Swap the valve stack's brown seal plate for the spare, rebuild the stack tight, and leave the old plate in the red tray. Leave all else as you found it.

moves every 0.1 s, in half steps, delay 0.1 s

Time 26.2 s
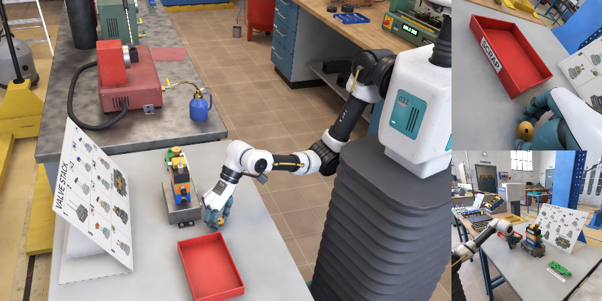C535 R501722472500600500433500426024t514526624i524565625m506565625r490543556l478542551e588692518

Rt500495500i500505500m500505500
Rt500494500i500507500m500508500r500500503l500498503
Rt501494500m500507500r500499503l500499503
Rt501495500m501506500r500498507l500499504
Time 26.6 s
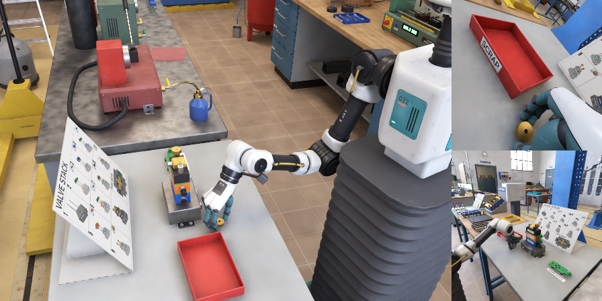C535 R501722472500600500433500426036t514521624i524571625m506572625r490542558l478541553e588692518

R501496497t501496500r500499504l501499502
R501486497l501498504
R501472497t500505500i500498500m500499500r500500504l501499505
R502456499t501518497i499493499m499492498r500500502l501500502
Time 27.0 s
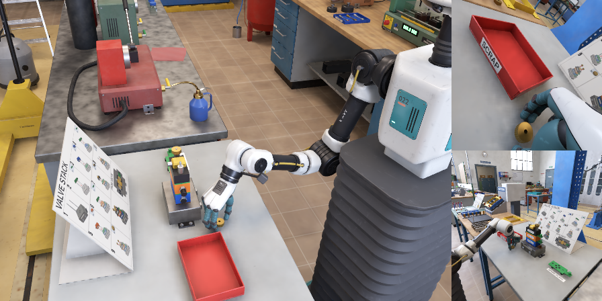C535 R501720472500600500433500426040t515518624i524572625m507575625r490541563l478539557e588692517

R502442499t502531492i499486497m499486496r500500499l500501499
R499418498t500504500i500499500m500497500r500499501l500500501
R492396497501502502500t499488503i501507501m500504502r500500502
R477384491500508500500i501510502r500500502l500500502
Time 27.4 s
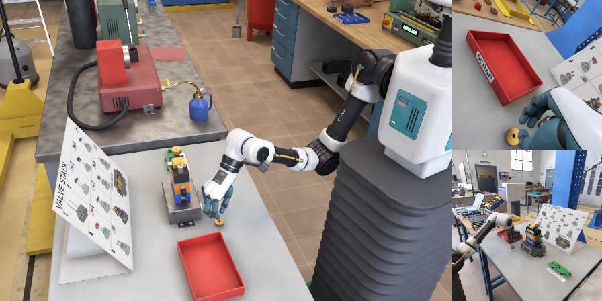C535 R501707472500600500432500426021t516532623i523567625m506568624r490540565l478539559e583691517

R463382488500514500500m500504501r500500502l500500501
R451386484500520500500
R447386484500522500500
R445388485500522500500
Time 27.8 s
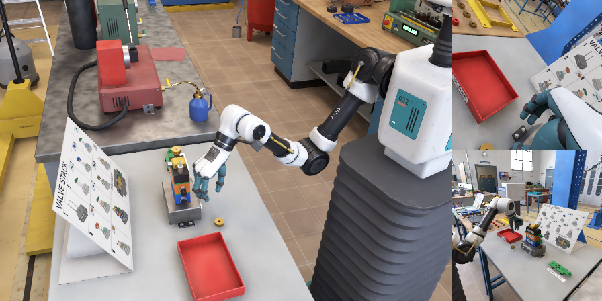C535 R492685470500600500425500434036t515521625i524572625m506572625r490540566l478539560e569684508

R442392494500522500500
R440408523500526500500
R440428555502530499500
R443456586502530499500
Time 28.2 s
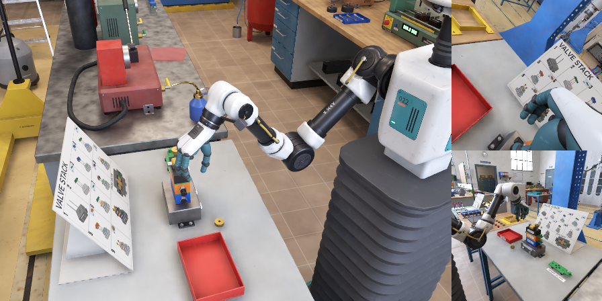C535 R481668473500600500415500448036t515521625i524572625m506572625r490540566l478539560e555674504

R447478603501530502500
R453494612501528502500
R457500613501528502500
R463510600500524500500
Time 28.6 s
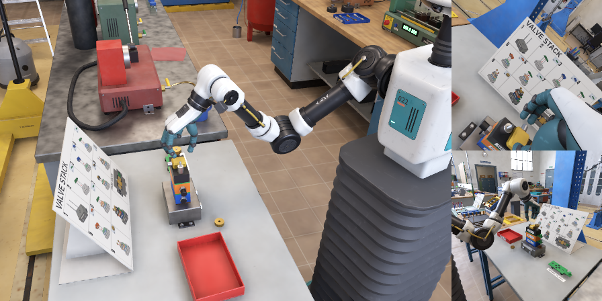C535 R471666493500600500407500464036t515521625i524572625m506572625r490540566l478539560e550669523

R470522580500520500500
R483534551
R493538526
R500526506
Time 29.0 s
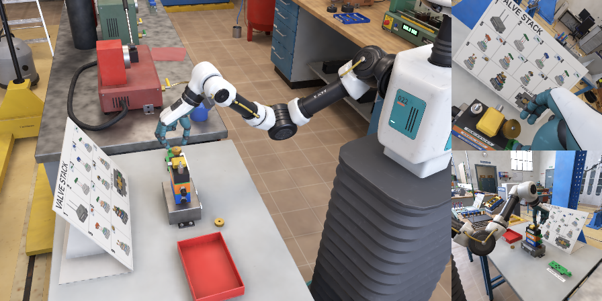C535 R466672505501600500404501473036t515521625i524572625m506572625r490540566l478539560e551669534

hold
hold
hold
R519498516501502502500
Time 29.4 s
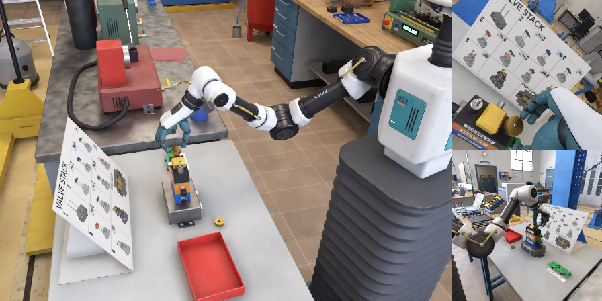C535 R466674505500600500404500473036t515521625i524572625m506572625r490540566l478539560e552669535

R533498526
R540498509
R533494475
R525496452
